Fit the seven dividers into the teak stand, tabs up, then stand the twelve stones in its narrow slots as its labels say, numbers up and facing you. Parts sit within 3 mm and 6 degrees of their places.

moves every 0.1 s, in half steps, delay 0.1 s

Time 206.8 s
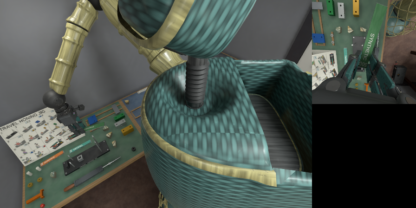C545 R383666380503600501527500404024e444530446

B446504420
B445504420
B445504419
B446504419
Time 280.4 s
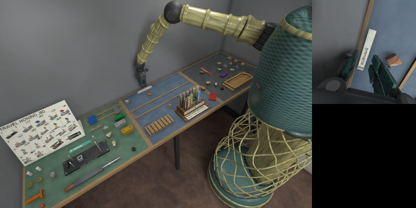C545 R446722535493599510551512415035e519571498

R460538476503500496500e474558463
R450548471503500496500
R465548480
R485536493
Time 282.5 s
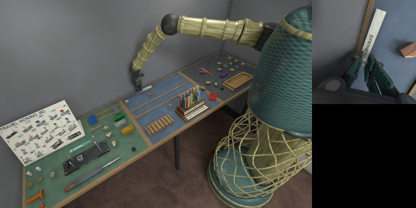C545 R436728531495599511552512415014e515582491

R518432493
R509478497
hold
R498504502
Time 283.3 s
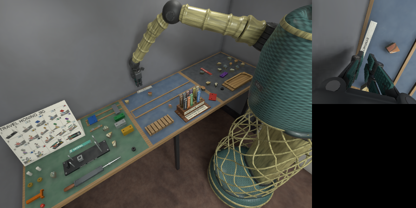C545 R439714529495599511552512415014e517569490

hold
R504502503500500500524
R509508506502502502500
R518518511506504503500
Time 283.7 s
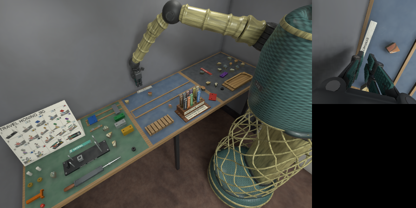C545 R439715530495599511552512415015e517569490

R527528519508506503500
R527530521508508503500
R522524516506506503500
R514512511506504503500
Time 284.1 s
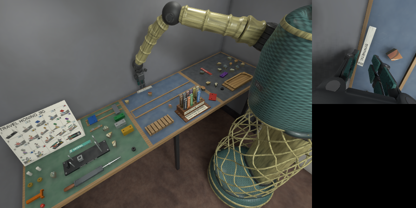C545 R444720533493599516547517414038e517570489

R508504503
hold
hold
hold
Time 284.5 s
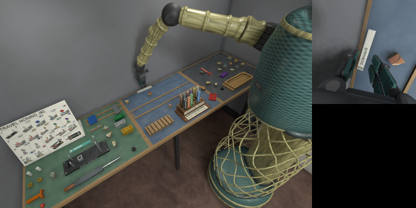C545 R446722535492598518546520413038e516571488

R489512496500500500492
R475528490
R462546485
R456554486
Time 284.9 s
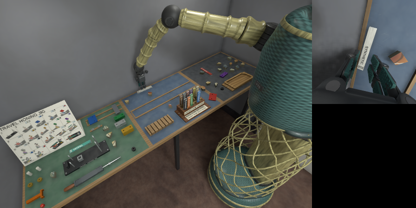C545 R443725534493598518546520413030e515575488

R469548492
R486534498
R496514499
R500506500
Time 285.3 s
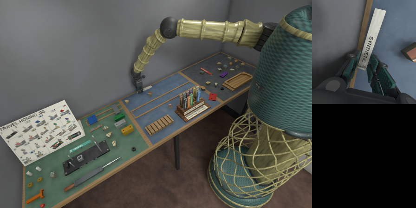C545 R437735532493598518546519413030e513588486

hold
R500506500500500498497
hold
R500506500500500500500
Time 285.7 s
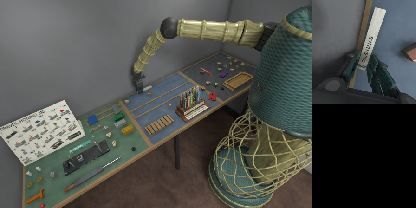C545 R437735532493598518546519413027e513588487

R503504496498498500500
R504504491494496497500
R505504485489496492500
R507504481487496492500
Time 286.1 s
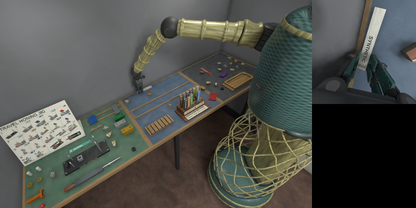C545 R437735531493599515548517414028e513588489

R510504479485496491500
R510502479485494491500
R507502483487496494500
R505502485489496496500
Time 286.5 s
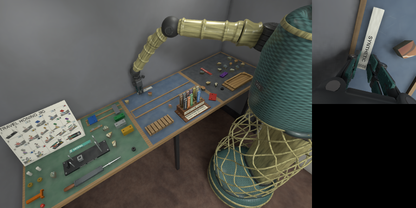C545 R438735528499600507551506414028e515589493

R504502491492498497500
hold
R503504496
hold
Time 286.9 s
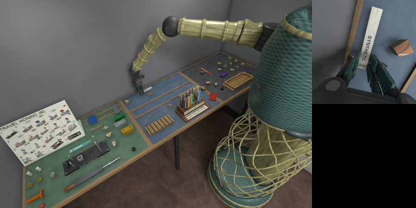C545 R439734526502600502553501415028e515589496

hold
R502500502
R499496506500500500505
R496496501502498502500
R491496492504498503500
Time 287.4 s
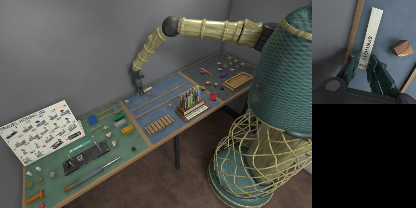C545 R439734527502600502553501415030e515589496

R494498491502498502500
R499500494
R502506498
R500508500
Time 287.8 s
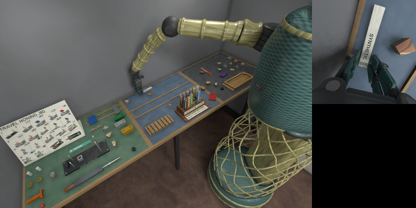C545 R437734526500600503554503416033e515589495

hold
hold
hold
hold
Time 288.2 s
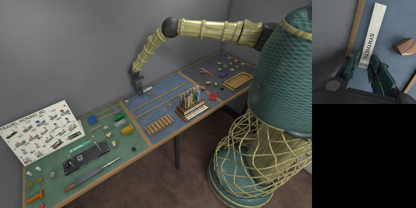C545 R437735526500600503554503416033e515590495

R502500500500500500483
hold
R500498498
hold
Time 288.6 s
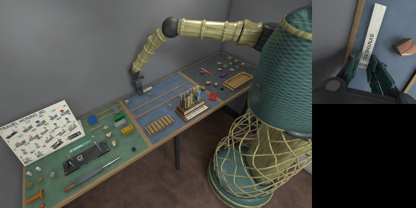C545 R437735526500600503554503416024e515590495

R500494498
R500478500
R502454498
R507422497
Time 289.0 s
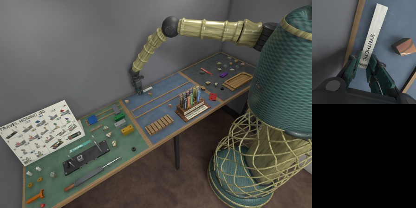C545 R437734526500600503554503416024e515588495

R516396493
R531382487
R544380481
R550382481
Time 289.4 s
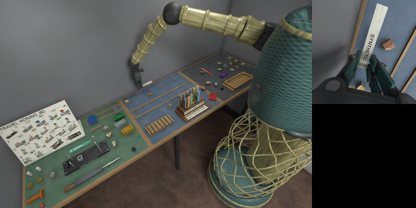C545 R441714525499600503554503416024e519568495

R550382481e541382477
R552382481e545386474
R551382479e553392479
R548390480e554402481
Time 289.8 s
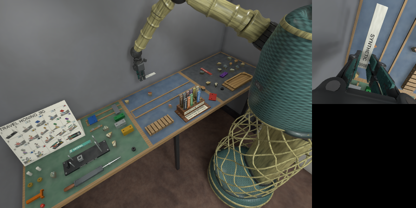C545 R451689521499600503554503416024e528542491

R544400483e552416481
R531426487500500498500e541438487
R520454491
R509478496
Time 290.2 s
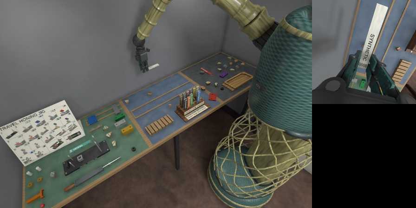C545 R460668517499600503554503416024e540524488

hold
hold
hold
hold
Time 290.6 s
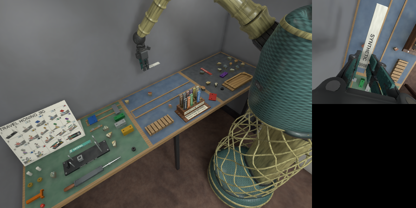C545 R461666517500600503554503416024e541522488

hold
R501498496
hold
hold
hold
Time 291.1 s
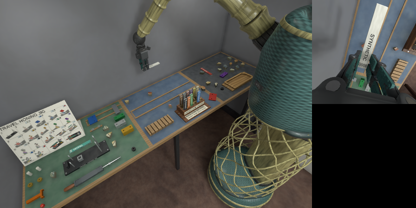C545 R461666516500600503554503416024e541521487

B497500498
B489500491
B478500480
R510494502 B467501470
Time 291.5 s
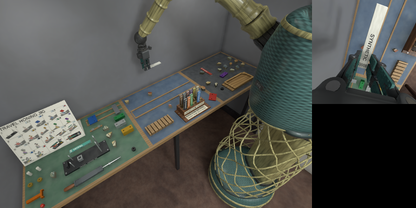C545 R466666520501600503553503415024e544522489

B457502461
R510492502 B448502454
R506496501 B441503450
B436503445
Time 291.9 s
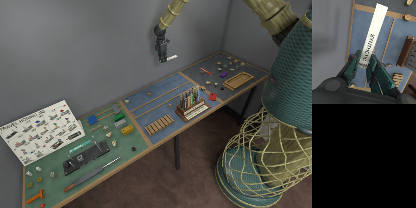C545 R503666544500600503542502409024e573521502

B434503444
B435503444
B437503445
B441503449
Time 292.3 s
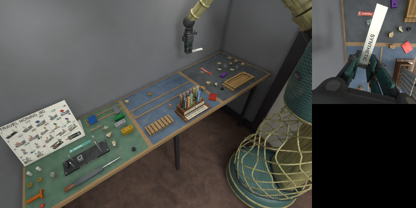C545 R559666567501600503526503403024e619522514

B448502456
B457502464
R492500497 B468501472
B479501482
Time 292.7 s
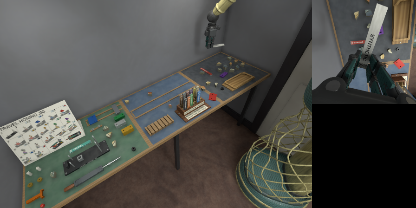C545 R603665579501600503513503401024e659521518

R489502496 B490501492
hold
R494500499
R500500500500500498500
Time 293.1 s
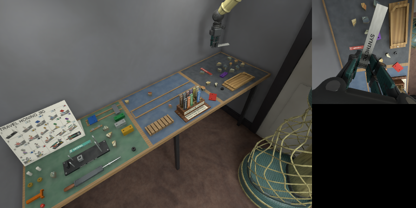C545 R609666579501600503511503401024e668521518

hold
hold
hold
hold
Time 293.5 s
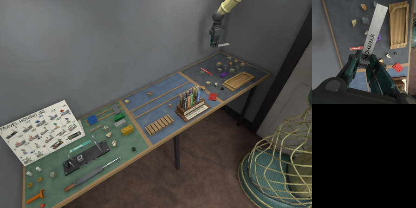C545 R609666579502600503511503401024e667522518

R493502481499506506500 B500500500
R487504459499512514500
R478508431500518524500
R468512409500524533500
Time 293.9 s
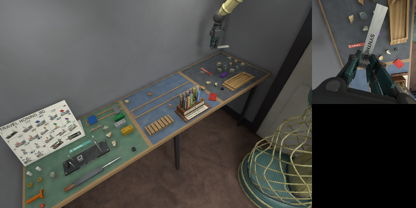C545 R607667574495600503505503400024e669520517

R460514393501528539500
R459516387503530541500
R460516385505532541500
R460516385507532542500
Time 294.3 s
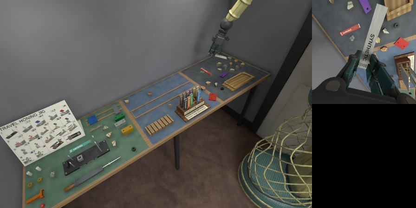C545 R599670551468594509482503402024e673514515

R458516385511532543500
R458516385513532541500e463522491
R460518385515530539500e437534479
R459518387518530538500e410544457
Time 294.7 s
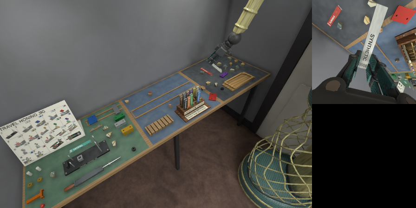C545 R590674527446579527458502409024e669516512

R460518385520532536500e387554429
R460518385522532536500
R460516385526532535500
R460516385529532534500
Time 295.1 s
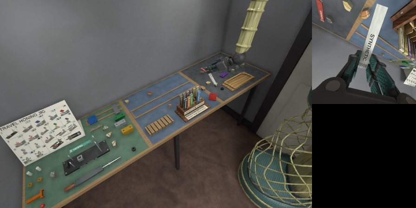C545 R582677503436557552438501422024e647527498

R462518385531532532500
R462518385531532530500e404606367
R461518387534532528500e421622407
R465518400536530527500e434626417
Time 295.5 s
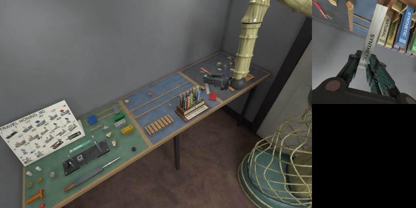C545 R574680479442528576421501439024e623546469

R475522437536520525500
R483524471535508522500
R494524489525502517500
R499524494516500511500
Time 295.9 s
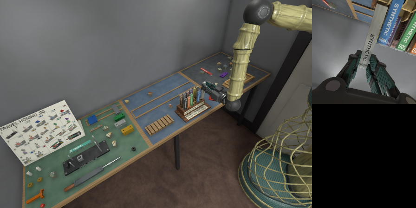C545 R569685467450498586413500450024e612569452

R500516500509500506500
R500506500
hold
hold
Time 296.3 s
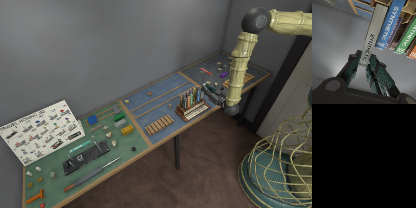C545 R569688467450491586413500450024e610577447

hold
hold
R500502502
R499502504
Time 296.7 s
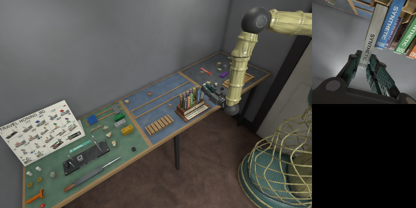C545 R569688467450491586413500450024e610577447

hold
hold
hold
hold
R502504500
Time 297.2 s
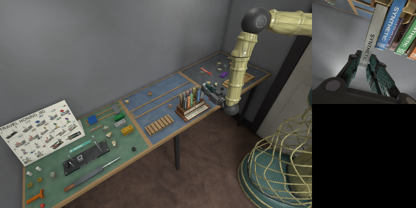C545 R569688467450491586413500450024e610577448

R502508502
R500510502
R500510500
R500512500
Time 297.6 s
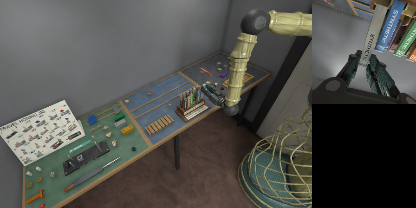C545 R569690468450491586413500450024e610579448

R500510502
R499510504
R499510504
R500510502
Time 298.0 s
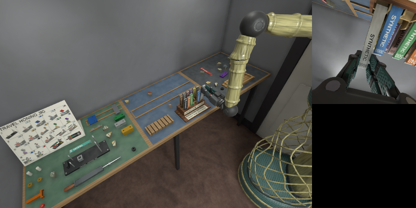C545 R569692468450491586413500450024e609581448

R500510500
R500510500
R500510500500500500500
R500508502498500500500
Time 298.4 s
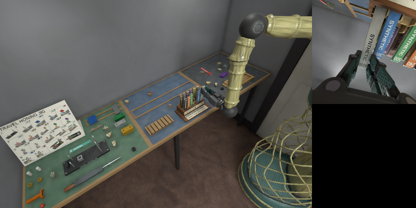C545 R569695468450491586413500450024e609583448

R500508502
R498508502498500498500
R498510502
R500508502498500500500
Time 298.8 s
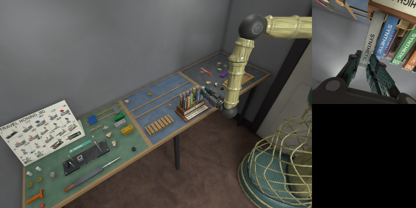C545 R569697469450493586413500450024e609584448

R500508502498500500500
R500508502
R500510502498500500500
R500510500
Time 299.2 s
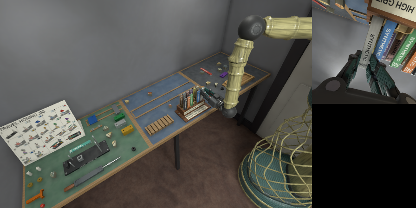C545 R568699469450494586413500450024e609586449

R498510500
R498508500498500498500
R500508502
R500508502
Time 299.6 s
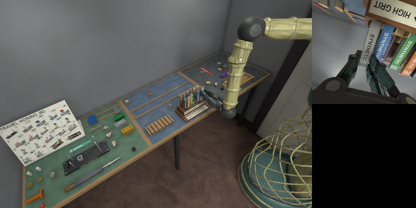C545 R568701470450496587413500450024e608587450

R500510500
R500506500
hold
hold
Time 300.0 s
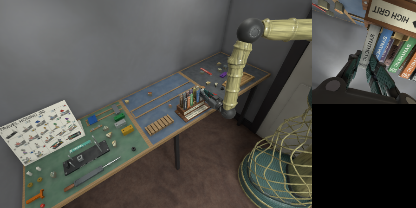C545 R568703470450496587413500450024e608589450

hold
hold
hold
R500498498
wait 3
R500500500496500497500
R502502500492500497500
R502502500492500497500
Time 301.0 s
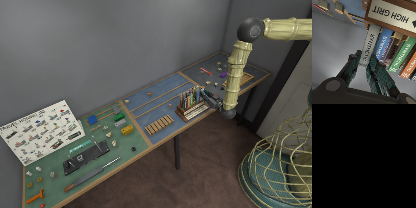C545 R568703470450497587413501450024e608588450

R502504498
R502506498496500497500
R503506496
hold
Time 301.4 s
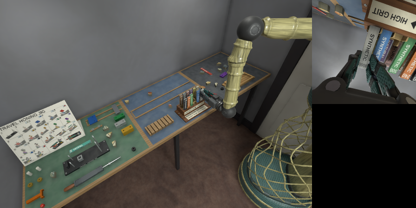C545 R568703470450500587413500450024e609587451

R501502496498500498514
hold
hold
hold
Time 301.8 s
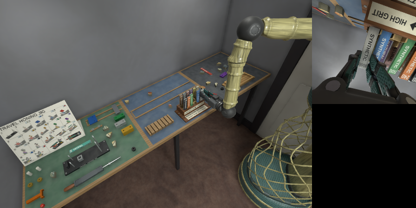C545 R568704470450501586414501450024e609587451

hold
R502500498
hold
R503500496
